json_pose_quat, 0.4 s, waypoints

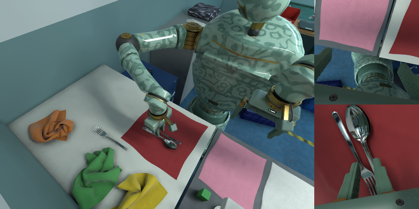R 520 -131 838, 1 11 -99, 99 -11 0, 22. L 393 143 1002, 0 0 -100, -2 -100 0, 110. Base. Camera 773 7 1405, -51 -32 -79, -57 82 4
{"right": {"position": [0.520, -0.131, 0.838], "rotation": [0.039, -0.745, -0.664, -0.041], "gripper": 0.022}, "left": {"position": [0.393, 0.143, 1.002], "rotation": [0.002, -1.000, 0.009, 0.001], "gripper": 0.110}, "base": [0.000, 0.000, 0.000]}

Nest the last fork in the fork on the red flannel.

{"right": {"position": [0.571, -0.194, 0.850], "rotation": [0.010, -0.727, -0.687, -0.009], "gripper": 0.026}, "left": {"rotation": [0.002, -1.000, 0.009, 0.000]}}
